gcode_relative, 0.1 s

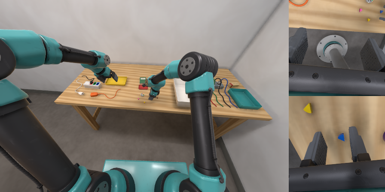R 645 -38 42, 2 29 -96, 100 -9 -1, 41. L 598 269 271, 32 -24 -92, -10 -97 22, 94. Camera 49 3 700, 68 2 -74, 3 -100 0

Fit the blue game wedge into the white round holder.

T1 G91 G1 X1.2 Y1.3 Z-2.4 A-0.3 B0.0 C-0.1 S30.6
T2 G91 G1 X0.0 Y-0.1 Z0.0
